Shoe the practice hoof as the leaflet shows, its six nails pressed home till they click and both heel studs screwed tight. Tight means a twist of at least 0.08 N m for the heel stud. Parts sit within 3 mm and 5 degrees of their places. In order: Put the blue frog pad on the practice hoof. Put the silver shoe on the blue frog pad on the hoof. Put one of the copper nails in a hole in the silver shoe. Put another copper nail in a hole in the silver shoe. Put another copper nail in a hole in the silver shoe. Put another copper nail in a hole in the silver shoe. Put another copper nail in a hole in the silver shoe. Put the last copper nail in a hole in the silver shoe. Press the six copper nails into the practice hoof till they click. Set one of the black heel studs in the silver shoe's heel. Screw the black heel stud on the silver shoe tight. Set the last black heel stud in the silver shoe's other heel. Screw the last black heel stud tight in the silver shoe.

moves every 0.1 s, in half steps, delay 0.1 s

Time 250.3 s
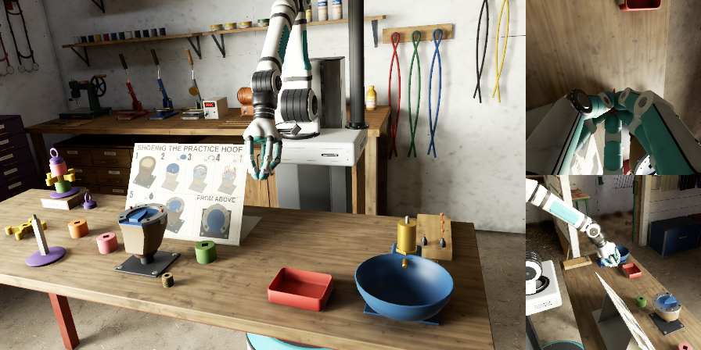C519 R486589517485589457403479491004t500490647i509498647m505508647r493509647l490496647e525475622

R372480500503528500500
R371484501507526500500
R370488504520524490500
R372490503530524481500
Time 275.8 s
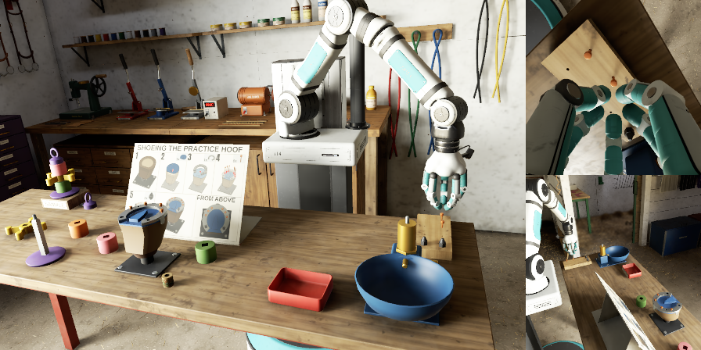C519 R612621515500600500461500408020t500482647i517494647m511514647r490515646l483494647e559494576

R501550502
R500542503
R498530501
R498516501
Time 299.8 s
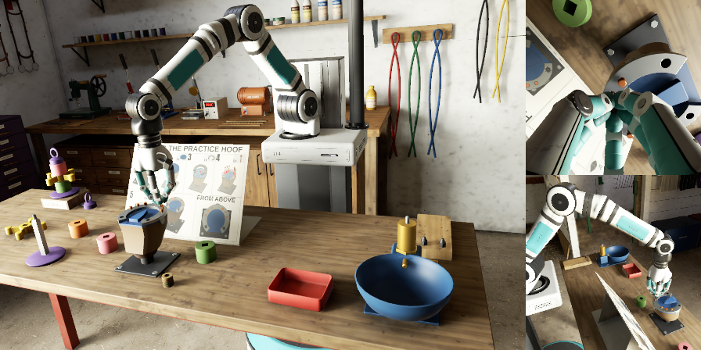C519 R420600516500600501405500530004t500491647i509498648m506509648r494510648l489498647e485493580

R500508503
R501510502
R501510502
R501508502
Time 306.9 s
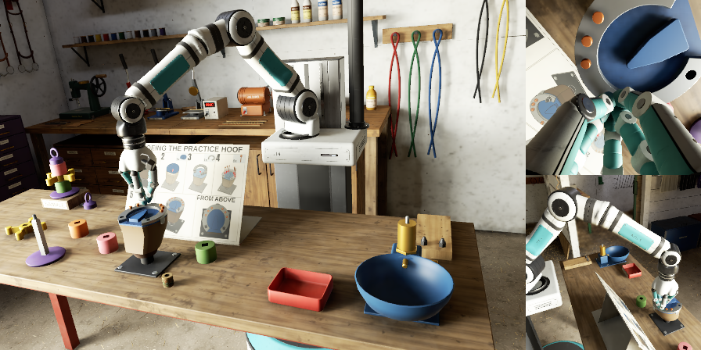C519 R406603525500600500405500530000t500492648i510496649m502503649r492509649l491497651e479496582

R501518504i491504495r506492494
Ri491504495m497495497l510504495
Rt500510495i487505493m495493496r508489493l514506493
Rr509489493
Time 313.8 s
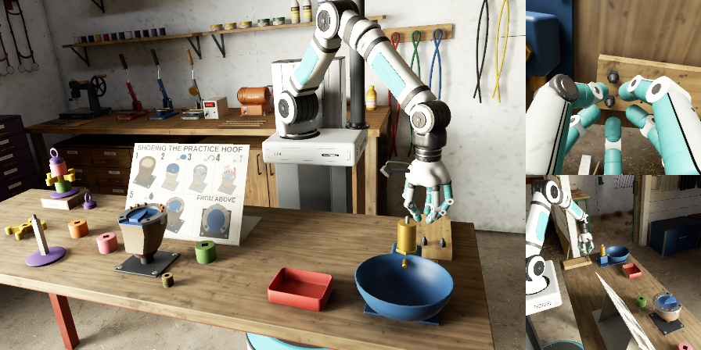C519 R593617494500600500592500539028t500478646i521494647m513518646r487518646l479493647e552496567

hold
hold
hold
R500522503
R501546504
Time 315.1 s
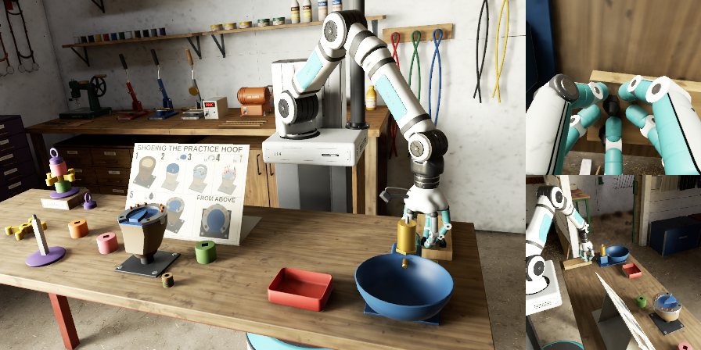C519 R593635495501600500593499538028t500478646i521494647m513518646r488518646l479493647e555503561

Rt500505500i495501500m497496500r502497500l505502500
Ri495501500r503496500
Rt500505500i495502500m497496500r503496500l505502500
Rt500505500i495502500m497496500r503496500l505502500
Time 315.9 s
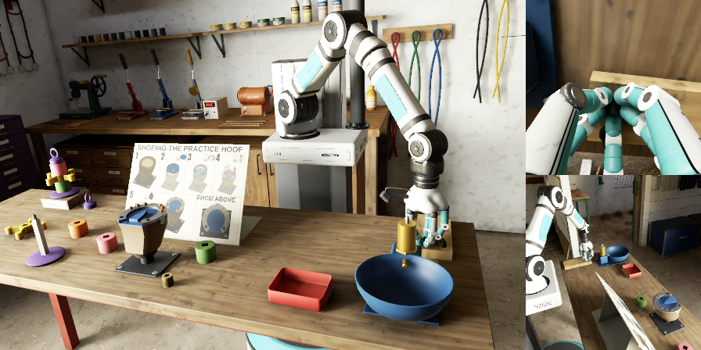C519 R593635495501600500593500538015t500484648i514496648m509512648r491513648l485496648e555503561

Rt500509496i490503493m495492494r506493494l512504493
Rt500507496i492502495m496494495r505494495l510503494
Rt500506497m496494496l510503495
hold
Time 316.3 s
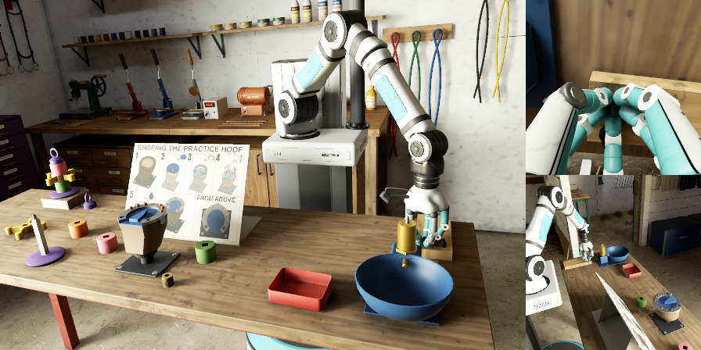C519 R593635495501600500593500538013t500485647i513496647m508511646r491512646l486496647e555503561

hold
R500474503
R498448504
R495422503
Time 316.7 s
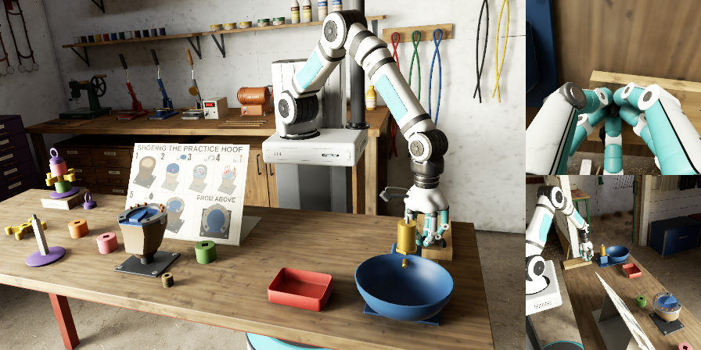C519 R593633495500600500593500538013t500485647i514496647m508512646r492512646l486496647e555502561

R488404504
R463396504496498498500
R433402506489498495500
R407424510476498490500r503494497l509502496
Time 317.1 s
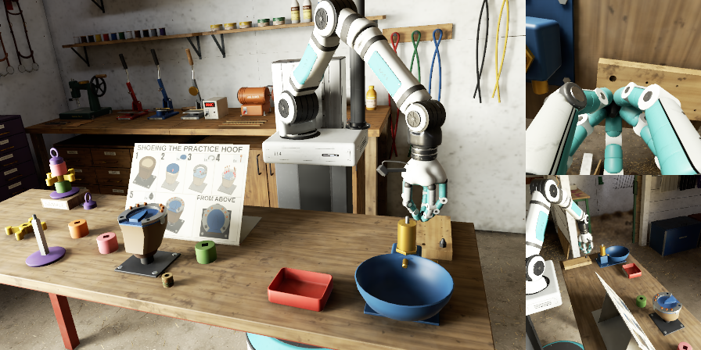C519 R590614495501600498592499538013t500485647i514496647m509512646r492512646l486496647e549493570

R392446511463498487500
R382460513456498490500
R377468514454500494500
R377474514464502498500t500507496i490503495m495493495r505493496l511502494
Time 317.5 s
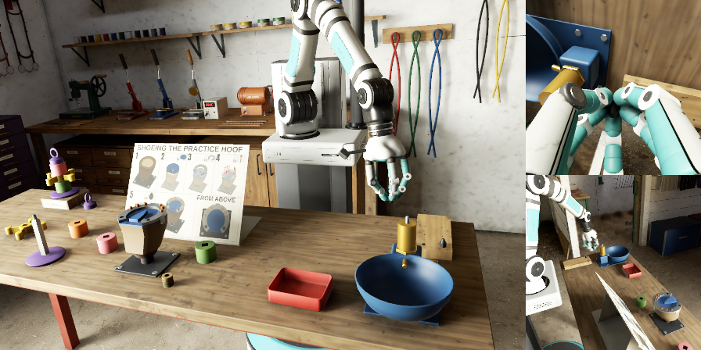C519 R567601496510596474592502539013t500485647i513496647m508512646r491512646l486496647e533480590

R378478511479504505500t500508496i489503494m494492495r505492495l512502493
R377482510491506511500r506492495l513503493
R375484508497506512500m494491495
R373484507499506513500i488503494
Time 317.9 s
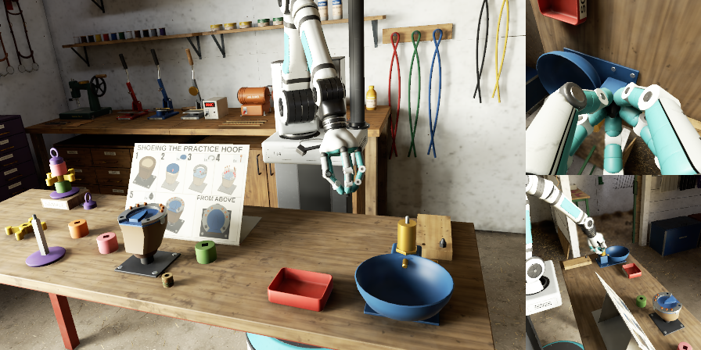C519 R540596498507590456593511536013t500486647i513496647m508512646r491512646l486496647e525476604

R373486507502508513500
R374488509502508513500
R374488509502508513500
R371488509502506513500
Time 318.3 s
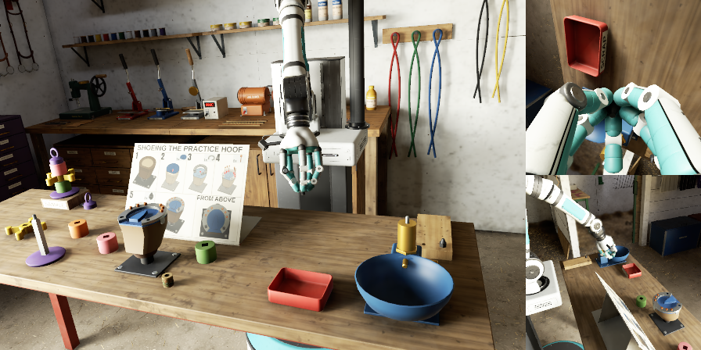C519 R513593500497590456593519532013t500486647i513496647m508511647r492512646l486496647e523475608

R371490509504506512500
R373490507505506514500
R373492507507506513500
R373492507507506513500
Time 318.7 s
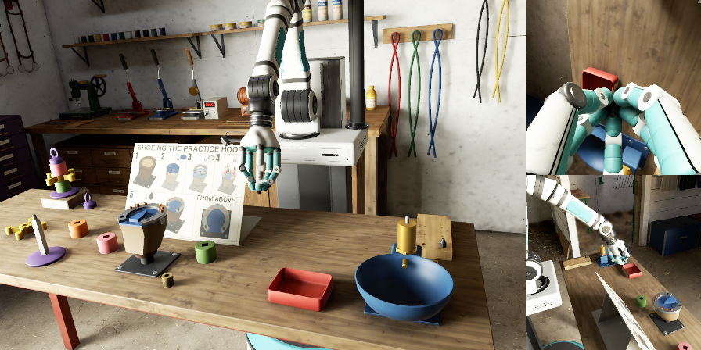C519 R485591502487590458592526528013t500486647i513496647m508511647r492512646l486496647e520476607

R371492506507504510500
R371494506507502510500
R371494509508502511500
R373494507510500510500
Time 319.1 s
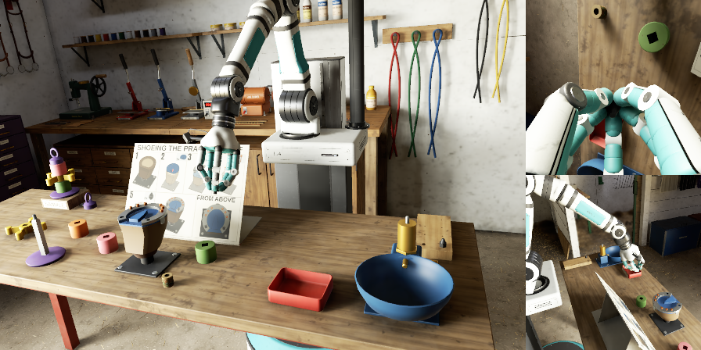C519 R458590504480591463591532528013t500486647i513496647m508511647r492512646l486496647e513477600

R373494507512498506500
R371496506519498499500
R373496507529496489500
R386498505532494482500
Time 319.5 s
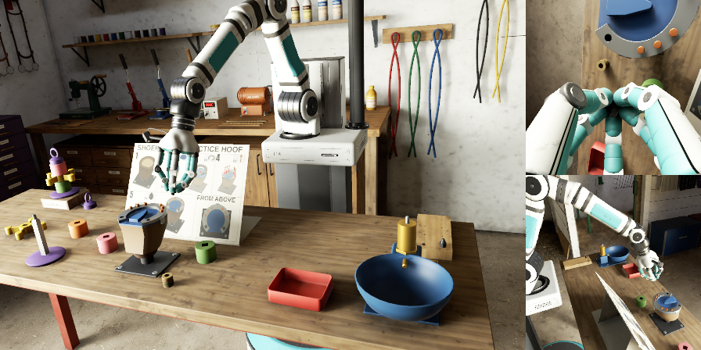C519 R430589505477593471589532532013t500486647i513496647m508511647r492512646l486496647e502482592

R404498503528494480500
R415498504526496481500
R414504507522494482500t500506497i491501495m496494496r503495497l509502495
R410510505517492486500m496493496
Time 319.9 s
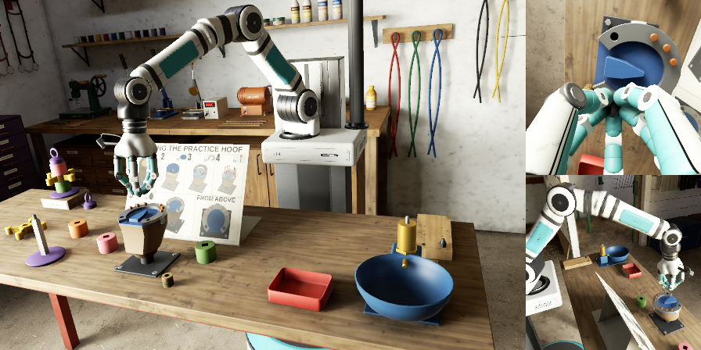C519 R408589507493599492591510541013t500486647i513496647m508511647r492512646l486496647e483495579

R432520504509494491500
R468530503
R494522502
Rm496494496
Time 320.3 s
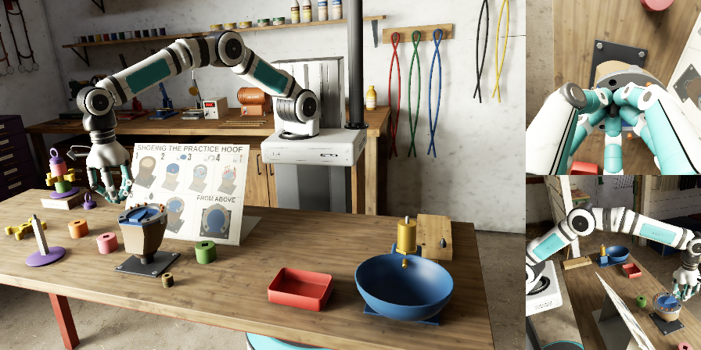C519 R394594508501600500589499545013t500485647i513496647m508511647r491512646l486496647e470509572

hold
hold
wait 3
R503498500
hold
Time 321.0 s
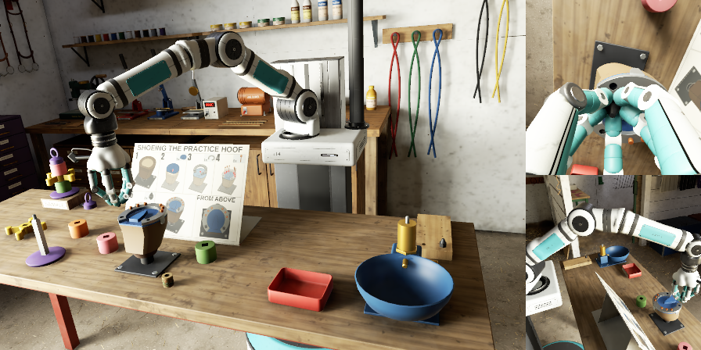C519 R394595508500600500589500545013t500485647i513496647m508512646r491512646l486496647e470509572

hold
R504512502
R504526502i490502495m496493496r504494497l510502495
R504530502500498500500
R504526502t500507496
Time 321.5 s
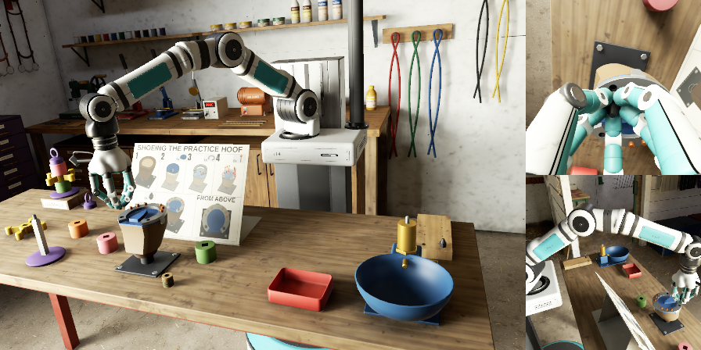C519 R394598508500600500589500545013t500485647i513496647m508512646r491512646l486496647e469510572

R501520502r504494496
R501512502
hold
hold
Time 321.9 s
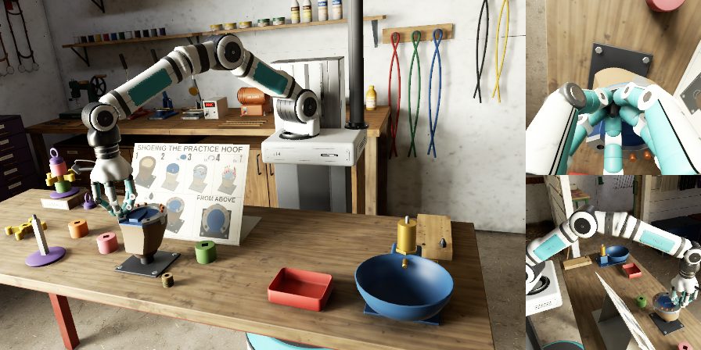C519 R394603508500600500589500545013t500486647i513496647m509511646r491512646l486496647e469511571

hold
R501498502500544500500
R501498502500588500500
R501498502502604499500i489503494m495492495l511502494
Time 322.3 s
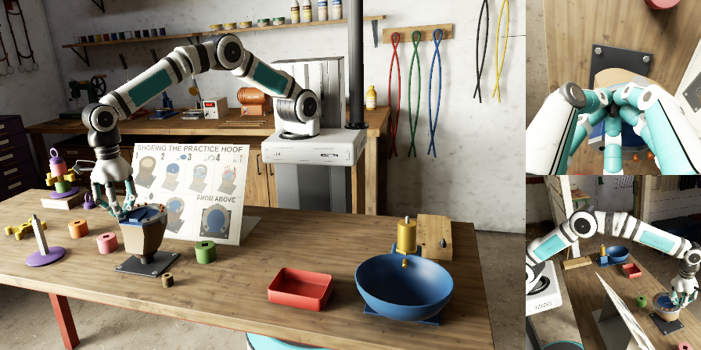C519 R394603508500600500594500534013t500485647i513496647m509511646r491512646l486496647e469511571

R501498502502606499500t500509496i487503493m493491494r505492495l513503493
R501498502500606500500t500510495i486504492m493490493r506491494l514503492
R501498502501604502500
R501498502500604500500
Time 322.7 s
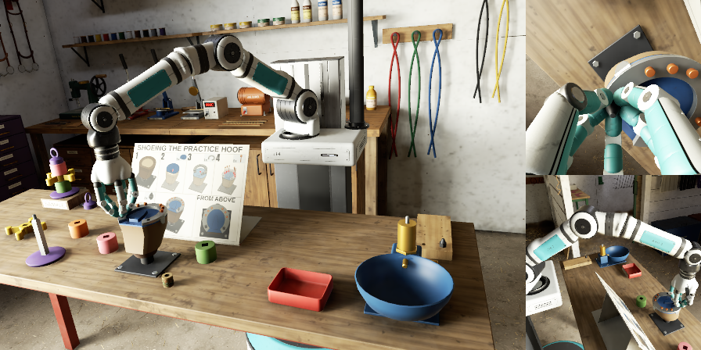C519 R394603508501600500590499457013t500486647i513496647m509511646r492512646l486496647e468512571

R503498500500606500500
R501498502500606500500
R501498502500604500500
R501498502500604500500
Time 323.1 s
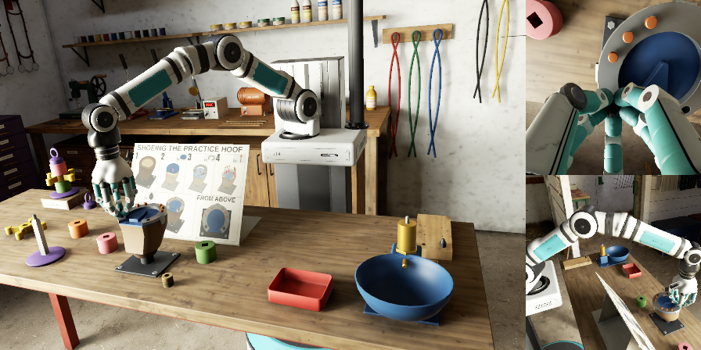C519 R394603508501600500533500405012t500486647i513496647m509511646r492512646l487496647e469511571

R501498502500606500500
R501498502500606500500
R501498502500606500500
R502498503500606500500
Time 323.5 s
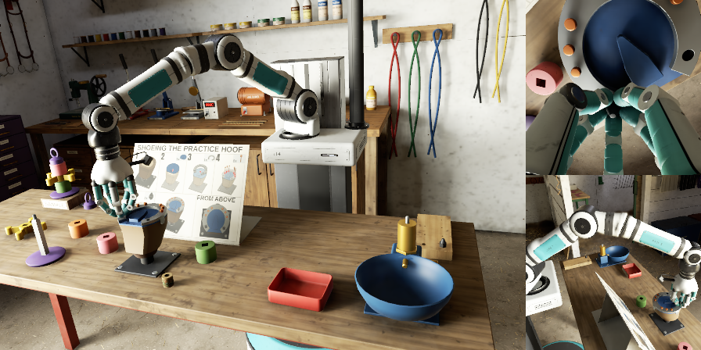C519 R394603508500600500456500410012t500486647i513496647m509511646r492512646l487496647e469511571

R502498503500604500500
R501498502500604500500
R501498502500606500500r506492495l513502493
R502498503500606500500
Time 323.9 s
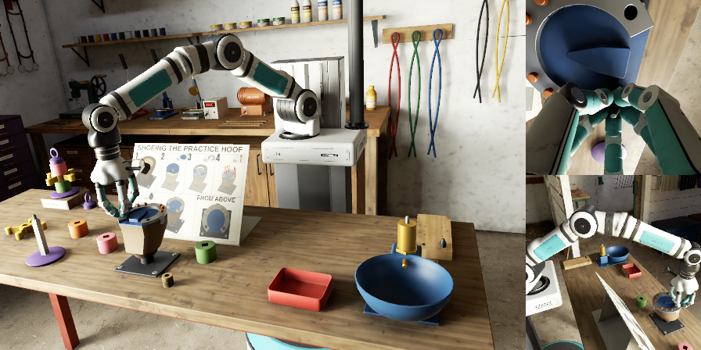C519 R394603508500600500405500469012t500486647i513496647m509511646r492512646l487496647e469511571

R502498503500604500500
R502498503500604500500
R502498503500606500500
R502498503500606500500
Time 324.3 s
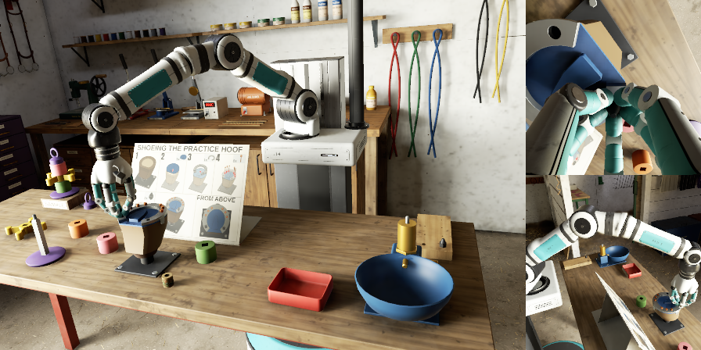C519 R394604508500600500411500545013t500486647i513496647m509512646r492512646l487496647e469511571

R504498502500606500500
R504498502500606500500
R504498502500604500500
R502498503500604500500
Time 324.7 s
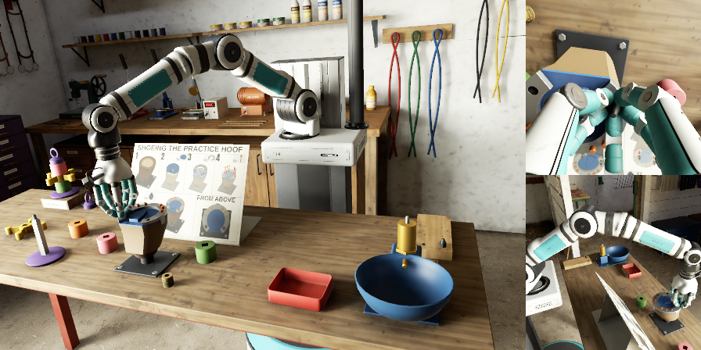C519 R394604508500600500471500596012t500486647i513496647m509511646r492512646l487496647e469511571

R502498503500606500500
R504498502502606499500
R504498502502578499500
R503498500500534500500
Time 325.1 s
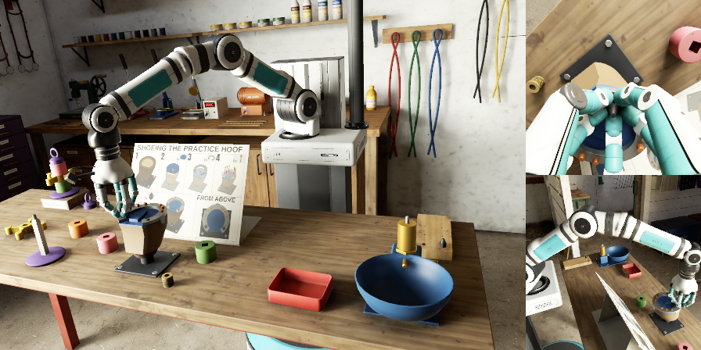C519 R394604508500600500547500588012t500486647i513496647m509511646r492512646l487496647e469511571

hold
Rt501508495i487504492m493491494r504493496l511501494
R501498502500500500500t501506497i490503494m494493496r503495498l508500496
Rt500503498i495501497m497497498r501498499l504500498
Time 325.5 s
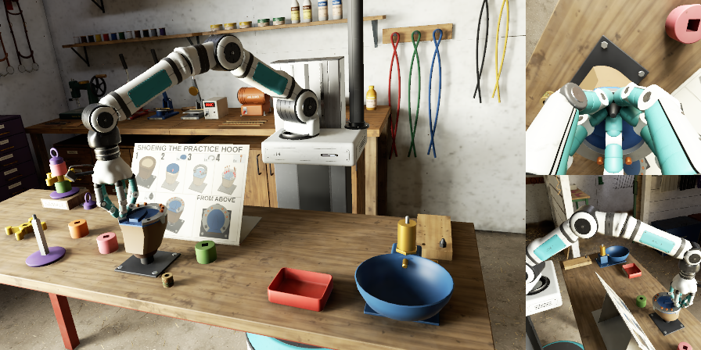C519 R394604508500600500560500580012t500486647i513496647m509511646r492512646l487496647e469512571

Rt500500501i500500501m500499500r501500500l501500500
Rt500499500i501500500m501500500r500500499l500500499
R503498500500498500500r500501500l500500499
Rt500499499i500500499m501501499r500501499l499500499
R501498502500498500500t500499499i501499499m501501499r499501499l498500500
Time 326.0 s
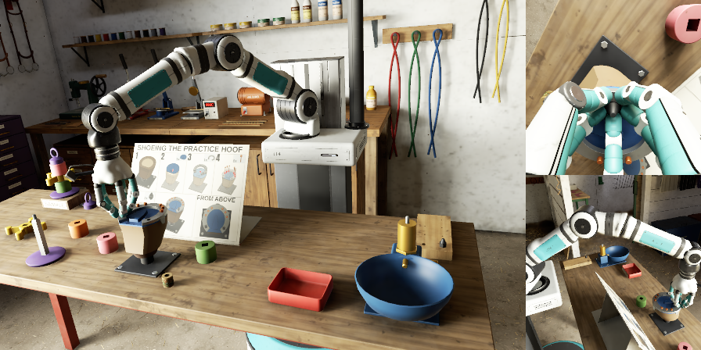C519 R394604508500600500560500580016t500484647i515496647m510513647r491513647l485495647e468512571

R502498503500472500500t500496499i504498499m503504499r498503499l496499500
R502498503500430500500t500496500i504498500m502503500r498503500
R501498502498404501500l497499500
R501498502498396501500
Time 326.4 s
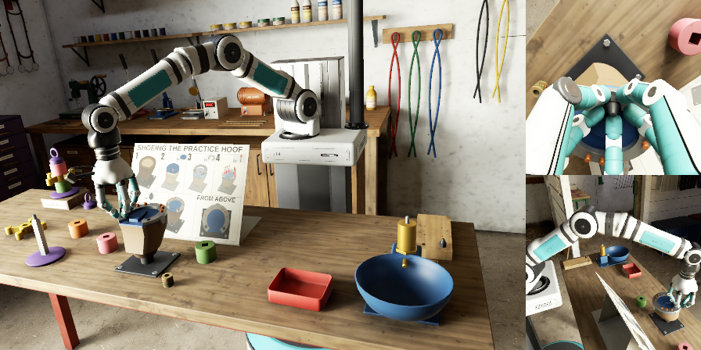C519 R394604508500600501538499593022t500481646i518494646m512515646r490515646l482495647e469512571

R501496502500394500500
R501498502500394500500
R501498502500396500500
R501498502500396500500r499500501
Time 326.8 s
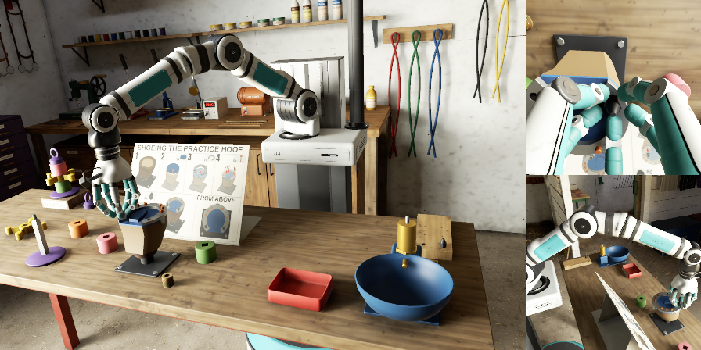C519 R394604508500600500461500592024t500480646i519494647m512516646r489516646l481494647e469511571

R501498502500394500500
R503498500500394500500
R503498500499396498500
R501498502499396498500
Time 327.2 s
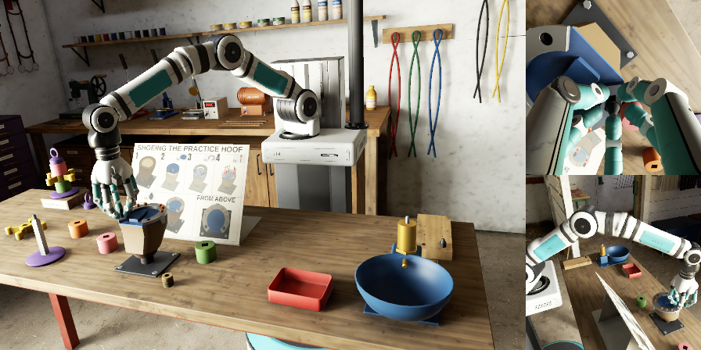C519 R394604508500600500407500537024t500480646i519494647m512516646r488516647l481494647e469511571

R501498504500396500500
R502498503500396500500
R503498500500394500500
R501498502500394500500
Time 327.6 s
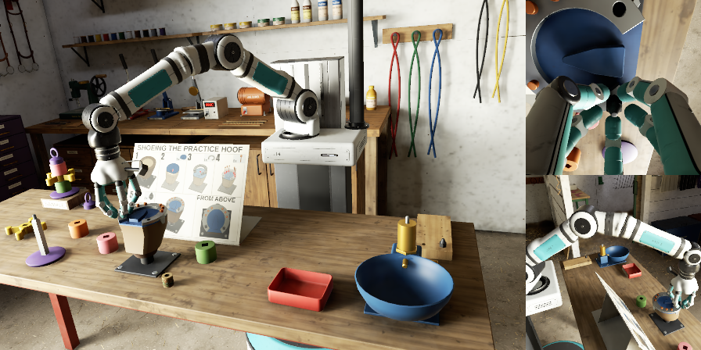C519 R394604508500600500408500460024t500480646i519494647m512516646r488516647l481494647e469511571

R501498502500396500500
R501498502500396500500
R501498502500396500500
R501496502500394500500
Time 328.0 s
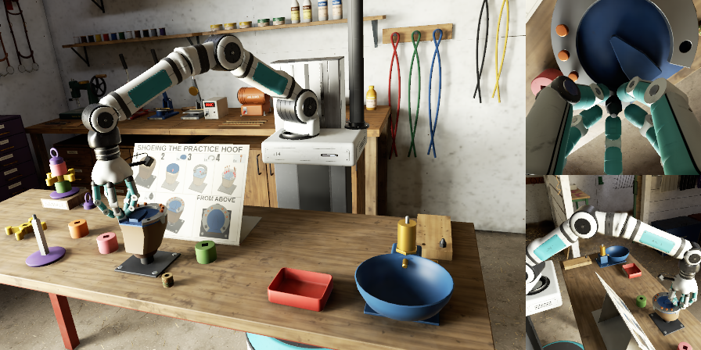C519 R394604508500600500464500407024t500480646i519494647m512516646r488516647l481494647e469512571

R501496502499394498500
R503498500499396498500
R501500502498396501500
R501498502498396501500
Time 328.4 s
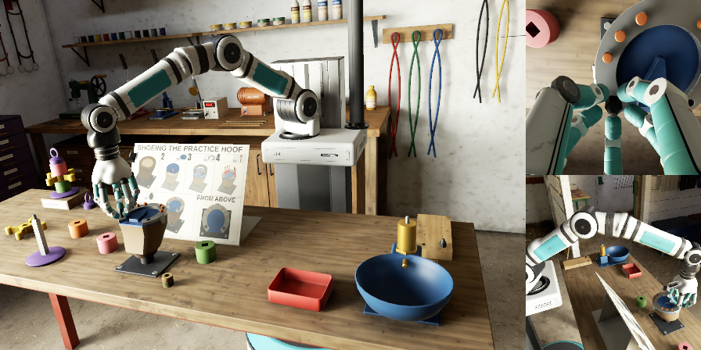C519 R394604508501600500541500409024t500480646i519494647m512516646r488516647l481494647e468512571

R502496503500396500500
R501498502500394500500
R503498500500394500500
R503498500500396500500
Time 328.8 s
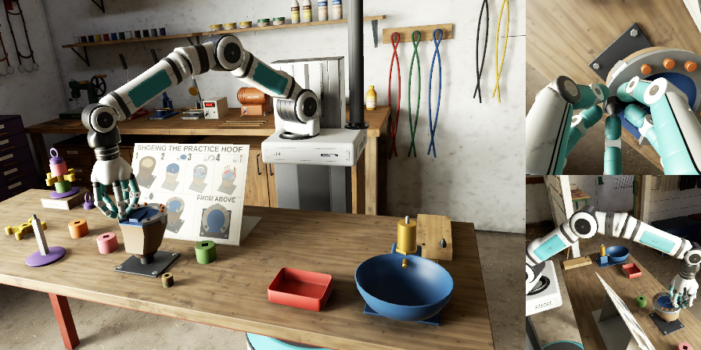C519 R394604508501600500594499465024t500480646i519494647m512516646r488516647l481494647e468512571

R501498502498396501500
R501498502498408501500
R502496503500448500500
R501498502500484500500
